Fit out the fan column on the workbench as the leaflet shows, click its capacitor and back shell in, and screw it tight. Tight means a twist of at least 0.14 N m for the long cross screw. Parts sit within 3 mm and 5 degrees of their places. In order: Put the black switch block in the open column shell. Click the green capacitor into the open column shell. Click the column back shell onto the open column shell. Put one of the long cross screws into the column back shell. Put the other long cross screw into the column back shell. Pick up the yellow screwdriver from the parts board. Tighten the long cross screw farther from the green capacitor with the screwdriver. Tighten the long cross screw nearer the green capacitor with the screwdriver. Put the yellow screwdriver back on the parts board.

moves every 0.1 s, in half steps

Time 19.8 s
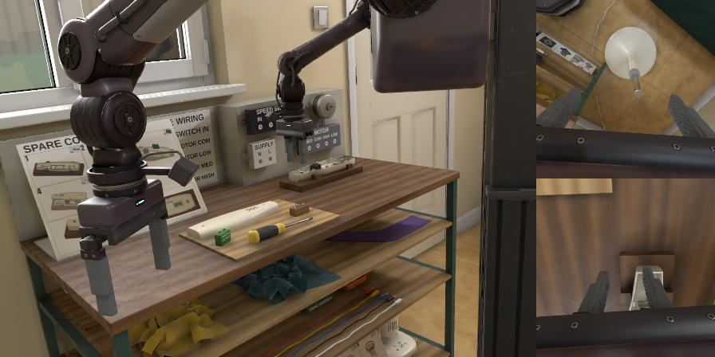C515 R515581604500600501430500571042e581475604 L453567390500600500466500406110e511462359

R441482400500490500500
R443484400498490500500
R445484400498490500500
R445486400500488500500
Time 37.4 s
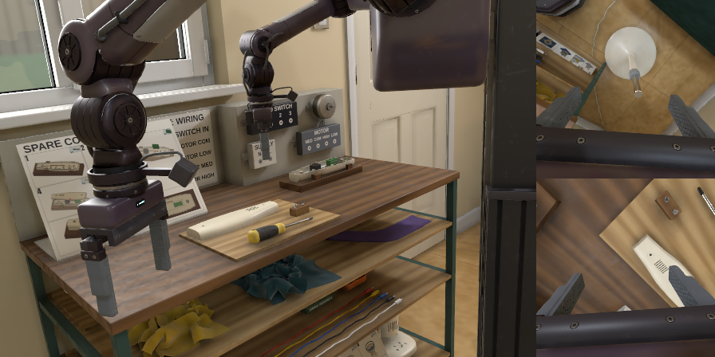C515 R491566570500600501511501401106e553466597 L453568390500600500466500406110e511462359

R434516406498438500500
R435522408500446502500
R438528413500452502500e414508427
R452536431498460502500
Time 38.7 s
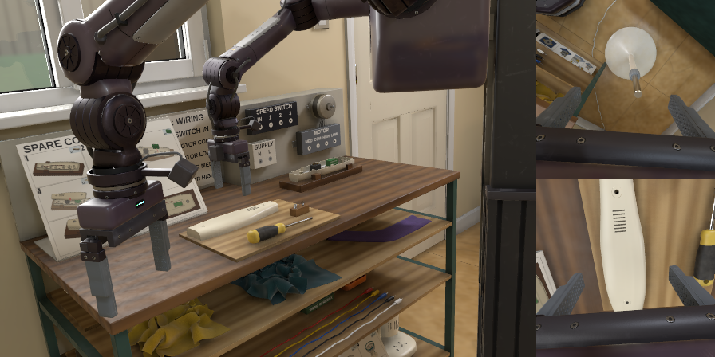C515 R471581542500600500566500425106e526472575 L453568390500600500466500406110e511463359

R503498503
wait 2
R502500502
hold
R502502502
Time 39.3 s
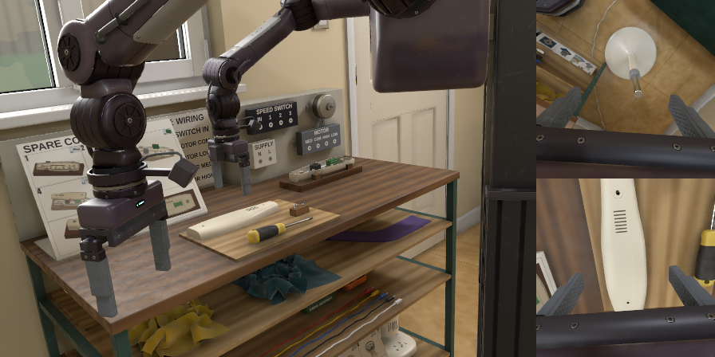C515 R471581542500600500566500425106e526472575 L453568390500600500466500406110e511462359

R502514502
R500530502
R498550502
R498564502
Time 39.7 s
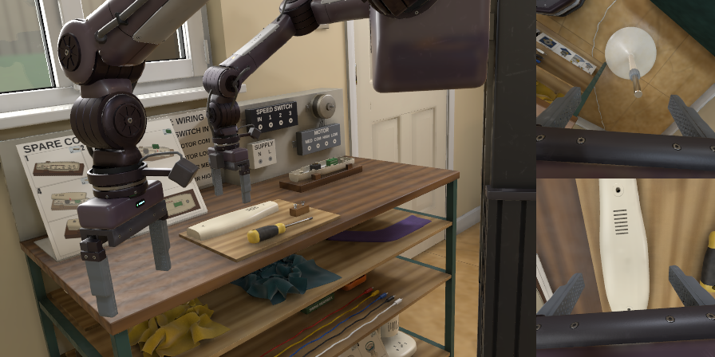C515 R471588542500600500566500425106e525477573 L453568390500600500466500406110e511462359

R500560502
R502548502500500502500
R502536502
R502528500
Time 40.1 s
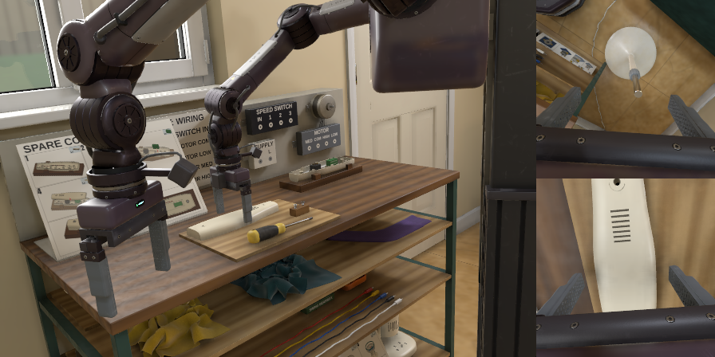C515 R470600543500600500566500425106e524484570 L453568390500600500466500406110e511463359

R502516502
hold
hold
R502498500500500500460
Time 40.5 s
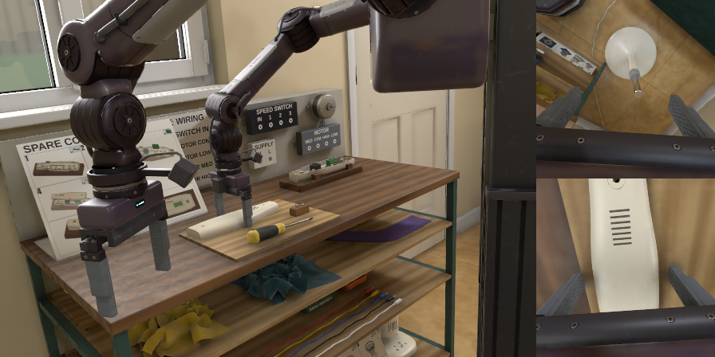C515 R470602543500600500566500425106e523486569 L453568390500600500466500406110e511463359

R502498500500500500460
R502498500500500500460
hold
hold
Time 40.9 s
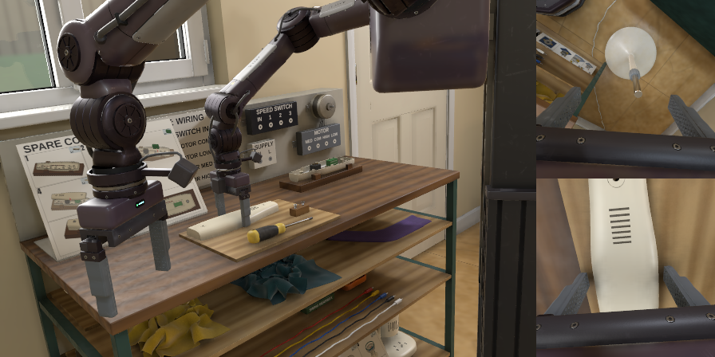C515 R470602542500600500566500425086e523486569 L453568390500600500466500406110e511462359

R504500501500500500460
R504500501500500500460
R504500501500500500490
R502500502500500500490
R502500502500500500490
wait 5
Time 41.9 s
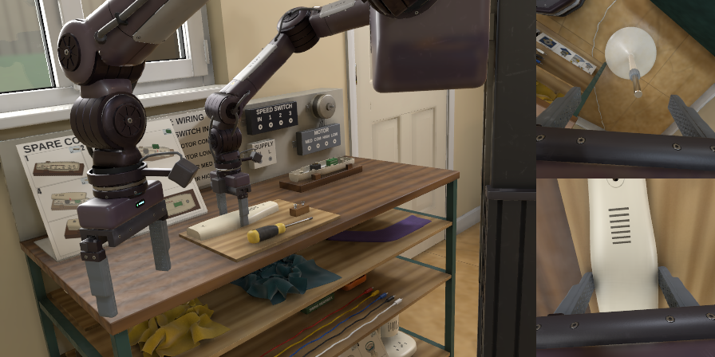C515 R470602542500600500566500425078e523486569 L453568390500600500466500406110e511462359

R502480502
R505460503500502502500
R506440507500512502500
R513428513500526500500
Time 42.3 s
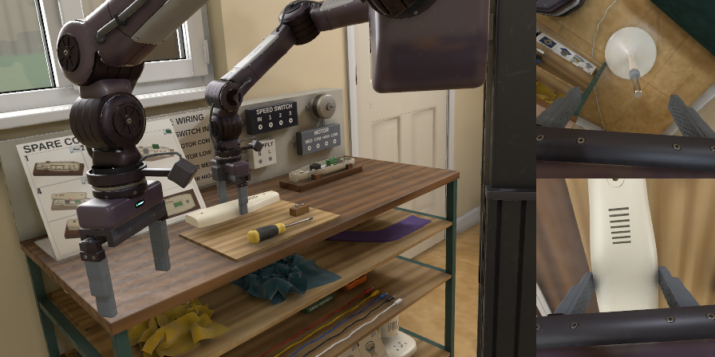C515 R471592543499600500560501420078e525481572 L453568390500600500466500406110e511463359

R531432540500546498500
R552446568498564498500
R563460582498574500500
R564472586500580500500e573490562
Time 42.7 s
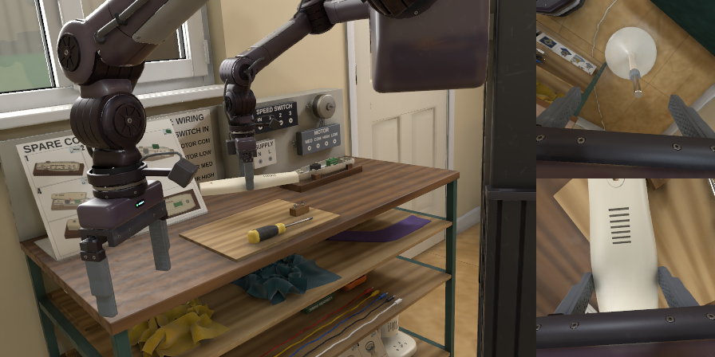C515 R482581558499600500514500401078e538475587 L453568390500600500466500406110e511463359

R563480582500582498500e569496550
R558484577500582500500e569500544
R555488574500580500500e567502536
R553488572500580500500e566504530
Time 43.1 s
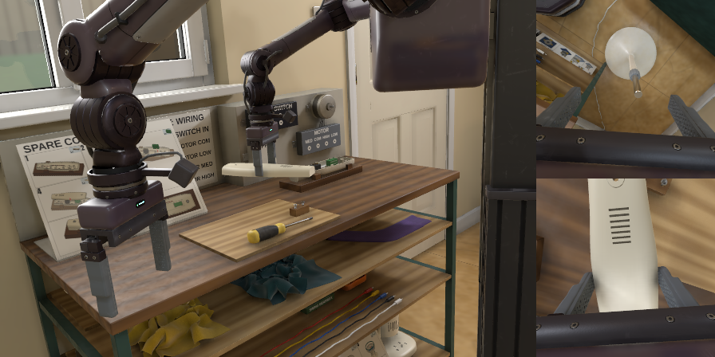C515 R494578576499600500452500412078e555475598 L453568390500600500466500406110e511462359

R555490572500582500500e563502525
R555490572500582500500
R555490572500582500500
R555492574500582500500
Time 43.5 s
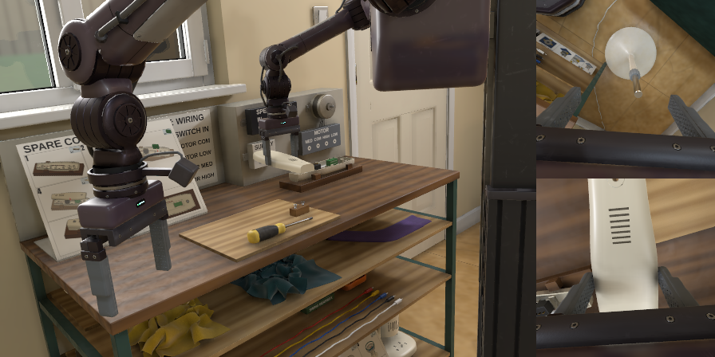C515 R506576592499600500409500459078e571475603 L453568390500600500466500406110e511462359

R558492579500582500500
R559492583498580500500
R565494588500578500500
R567494592500576500500
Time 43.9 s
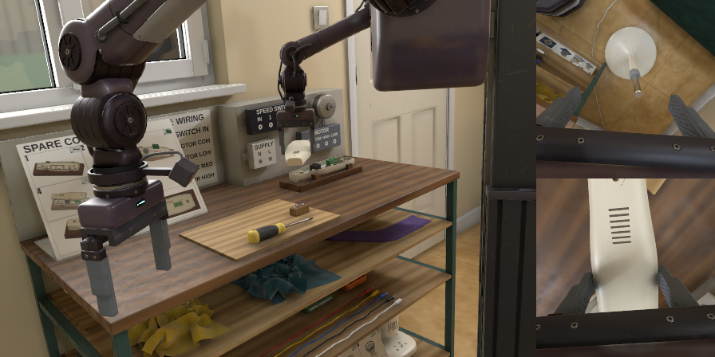C515 R520575611500600500402499520078e586476605 L453567390500600500466500406110e511462359

R570498593500570500500
R568502594500564500500
R567512592500556500500
R562522585500548500500
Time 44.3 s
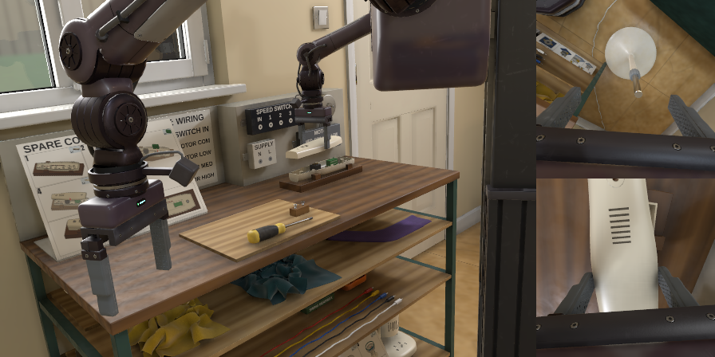C515 R535577632500600500422500563078e596476604 L453567390500600500466500406110e511462359

R546538561500540500500
R527550537502530500500
R512548516502516500500
R505538503e476506503
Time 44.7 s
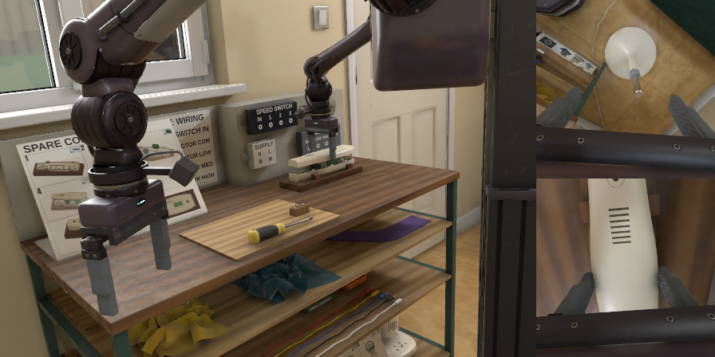C515 R540587640500600500436500577078e593478604 L453567390500600500466500406110e511462360

R502520498
R500502498
hold
hold
hold
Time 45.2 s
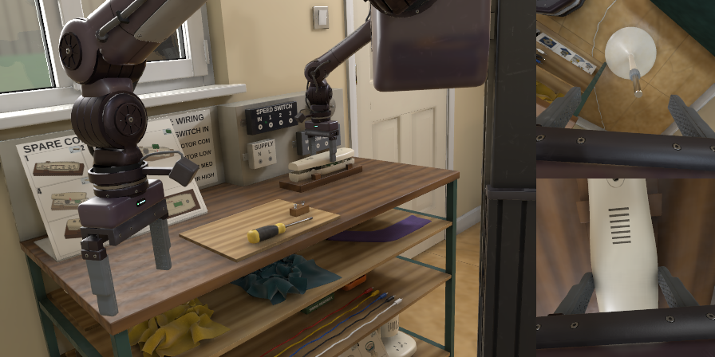C515 R540589640500600500435500576078e592478604 L453567390500600500466500406110e511462359

hold
hold
R501498496
hold
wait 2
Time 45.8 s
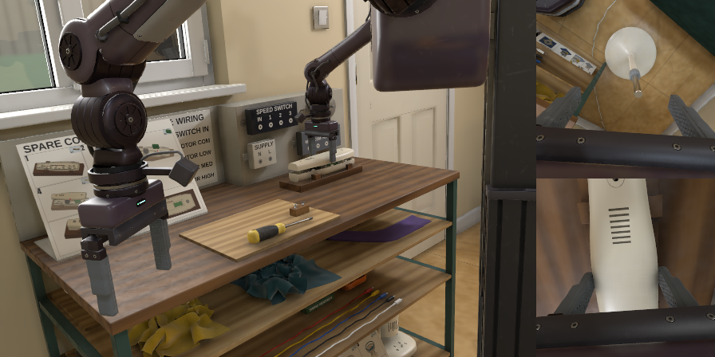C515 R540589639500600500435500576078e592478604 L453567390500600500466500406110e511462359

R502500498502500502500
R502502498505500503500
R502504498505500505500
R503506495
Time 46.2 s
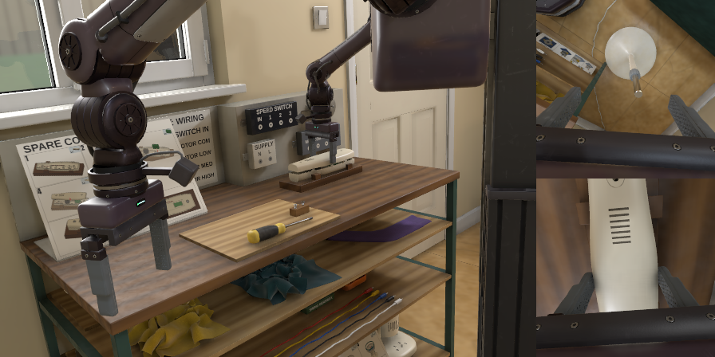C515 R540590639498600503435496576078e594478604 L453567390500600500466500406110e511462359

R501504496503500503500
R502502500
R500502502
R498502502
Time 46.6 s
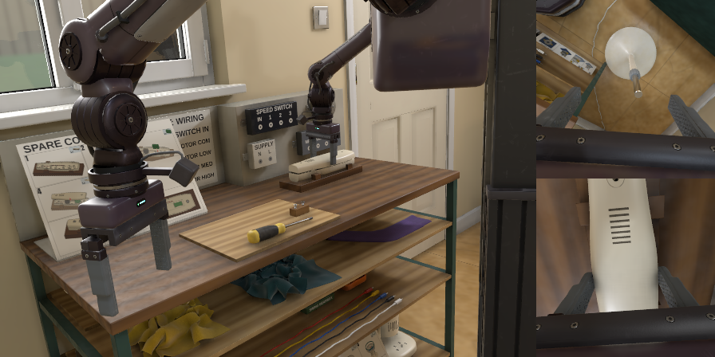C515 R540590639497600503435496576078e594478604 L453567390500600500466500406110e511462359

R497502505502500500500
R495502507502502500500
R499502504500500498500
R499502504498500498500
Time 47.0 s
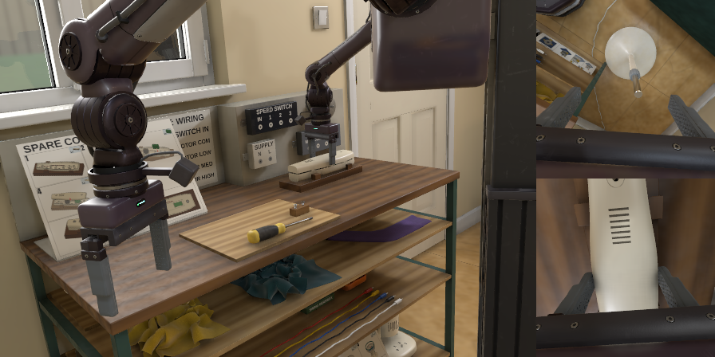C515 R539591639499600502435498576078e592479604 L453567390500600500466500406110e511462359

R501502504498500498500
R502502502498500498500
R504500499
R503500495
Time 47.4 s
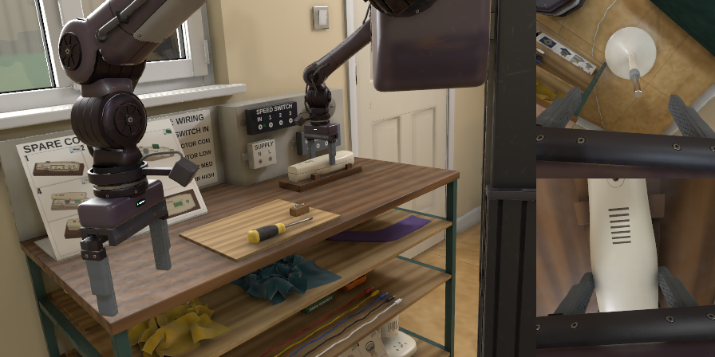C515 R539591640500600500435500576078e590479604 L453567390500600500466500406110e511462359

R503500493
R502500491
hold
R501500496
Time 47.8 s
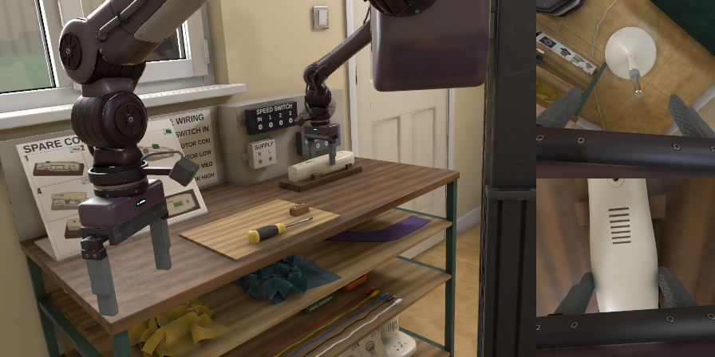C515 R539591639500600500435500576078e590479604 L453567390500600500466500406110e511462359

R502502498
R502504500
R502506500
R502510500
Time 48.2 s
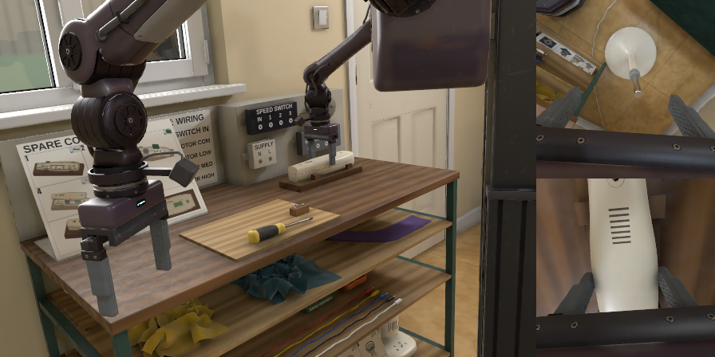C515 R539591639500600500435500576078e590480604 L453568390500600500466500406110e511462359

R502514500
R502518500
R502520500
R502520500
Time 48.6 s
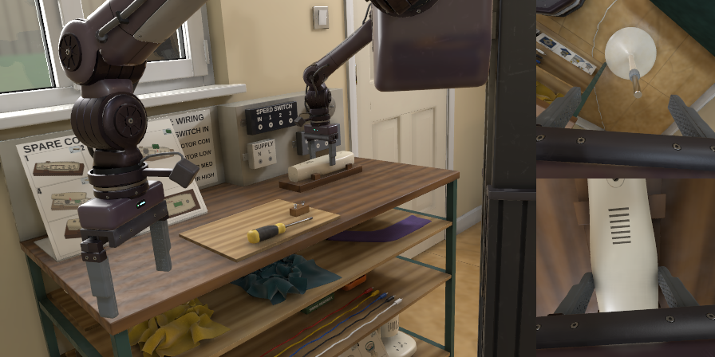C515 R539592639501600500435500576078e589480604 L453568389500600500466500406110e510462360

R502520500
hold
hold
R502512500
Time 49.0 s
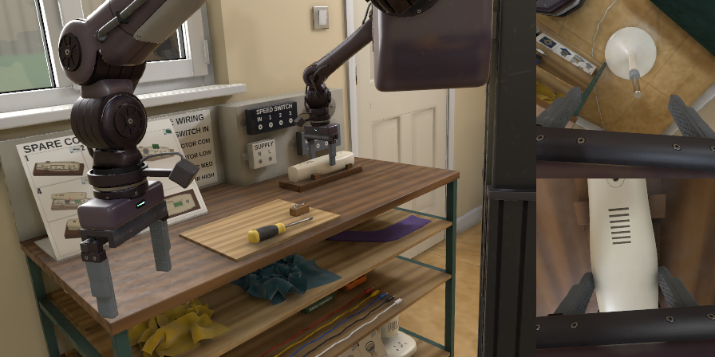C515 R539592639501600500435500576078e589480604 L453568389500600500466500406110e510462360

R502506500500500502515
hold
hold
hold
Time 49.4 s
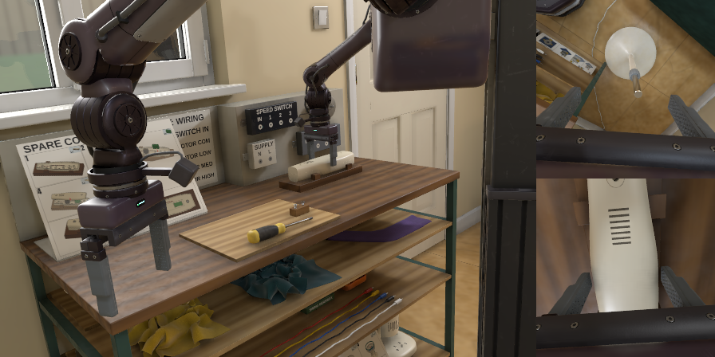C515 R539593639501600500435500576093e589480604 L453567390500600500466500406110e511462360

R502502500
hold
R502494498
R502480498
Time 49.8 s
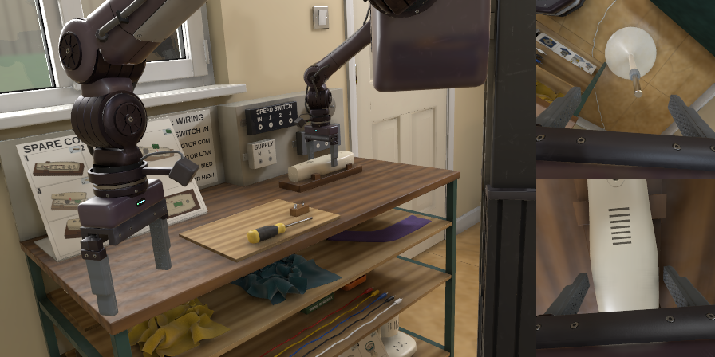C515 R539592639500600501435500576093e590480604 L453567390500600500466500406110e511462359

R500462498500500500460
R494450491500500500460
R483446479498500500460
R463456455
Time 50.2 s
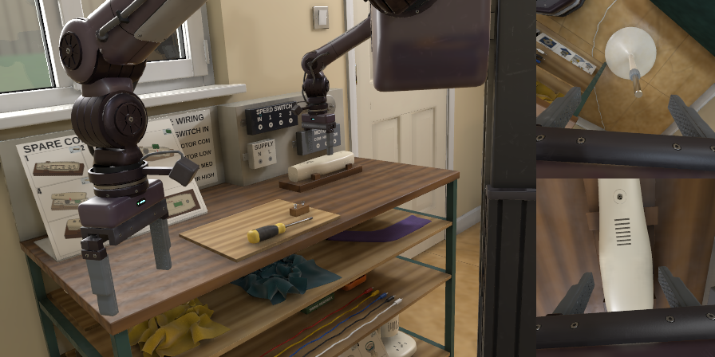C515 R537582637500600500435499576080e594477604 L453567390500600500466500406110e511462359

R445472428500500498460
R437482411500500498460
R438488403500500500471e462496504
R443494400
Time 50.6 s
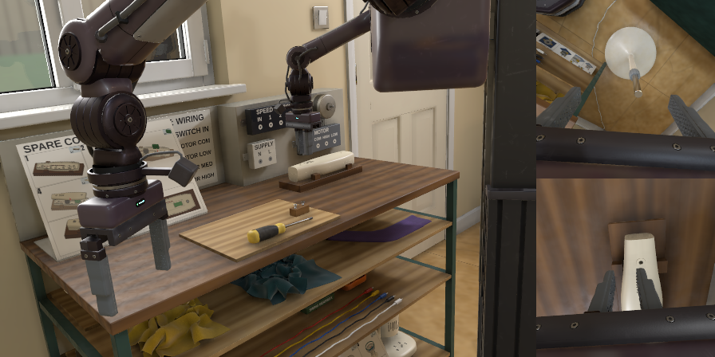C515 R522578616500600500435500576024e589476605 L453567390500600500466500406110e511462359

R449494399
R456496395
R462496392
R467498388
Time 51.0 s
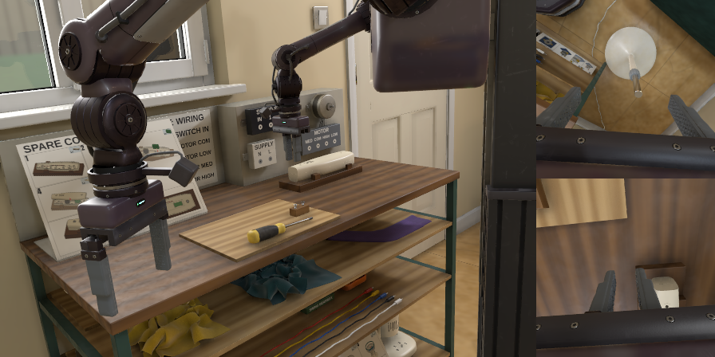C515 R512577592500600501435500576024e580477604 L453567390500600500466500406110e511462359

R471496390e445500494
R479496388498502500500
R485498387
R493502387
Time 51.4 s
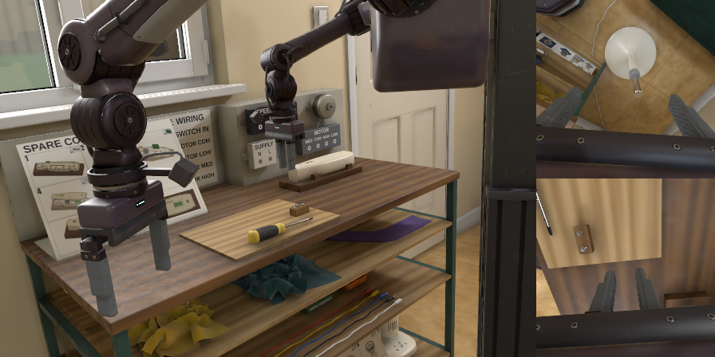C515 R508577567500600500436500577024e568479602 L453568390500600500466500406110e511462359

R501508391
R505518411
R509530437e459518482
R507536468e475516487
